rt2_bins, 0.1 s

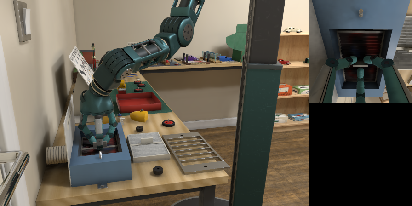R 349 391 55, 0 0 -100, -100 6 0, 26, tips 0 -19 151, 16 9 151, -22 13 151. Base. Camera 20 1047 401, 23 -92 -30, -97 -24 0

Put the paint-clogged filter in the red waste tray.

0 128 128 128 128 128 128 216 128 132 126 123 126 126 130 127 126 128 128 128
